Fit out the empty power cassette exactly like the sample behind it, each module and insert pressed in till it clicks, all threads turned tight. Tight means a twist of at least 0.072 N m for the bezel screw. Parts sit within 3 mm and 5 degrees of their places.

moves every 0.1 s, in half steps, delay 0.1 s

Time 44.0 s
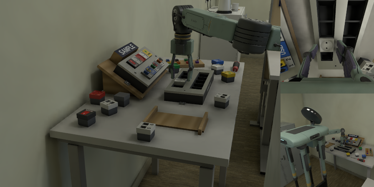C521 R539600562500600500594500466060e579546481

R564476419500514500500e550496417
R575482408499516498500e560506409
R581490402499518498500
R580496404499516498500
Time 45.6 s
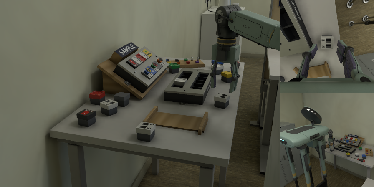C521 R572599522500600500583500444060e612551442

R500536500
R500538500500498500500
R500528500500498500473
R503514501
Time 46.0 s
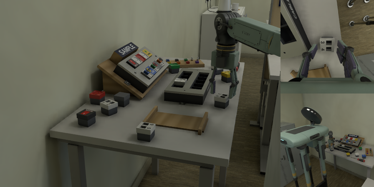C521 R571605522500600500583500445060e612554442

R500504500501502502500
R500500500
hold
hold
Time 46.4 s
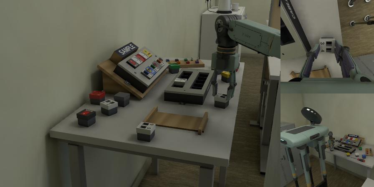C521 R572606522500600500583500444045e612555442

hold
hold
hold
R500478500
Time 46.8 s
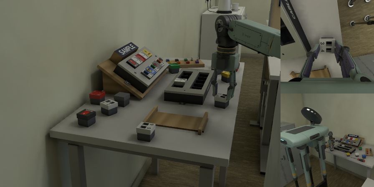C521 R572606522500600500583501444044e612555442

R500456500
R499456503500494500500
R498466507499484498500
R494474519499460498500
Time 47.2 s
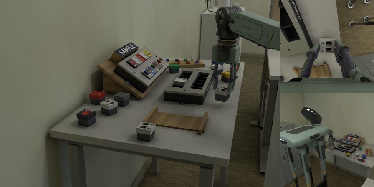C521 R572599523500600500585501447044e612552442

R490478531500434500500
R489482540500414500500
R487484545500402500500
R486486548500398500500
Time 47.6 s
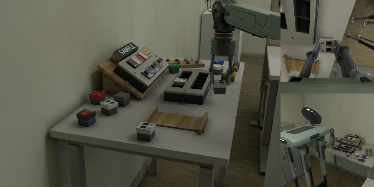C521 R570594529500600500600500495044e608544447

R488486549501396502500
R488488547501396502500
R486490548501394502500e474462540
R486492548500396500500e465490539
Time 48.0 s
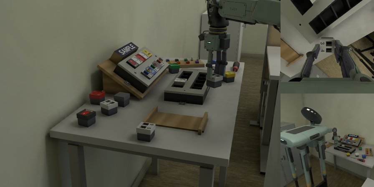C521 R567592540500600499575500566044e602533455

R488492549502396499500e465498539
R488492549500394500500e465504537
R488492547501396502500e470490541
R486494548501394502500e469500542
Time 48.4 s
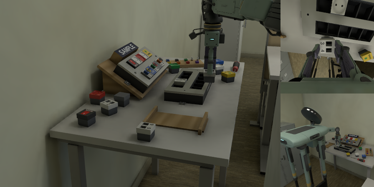C521 R564590550500600500509500600044e594531464

R486496548501396502500e471496543
R486498548500396500500e468510540
R488498547500398500500e471502543
R490504542500412500500
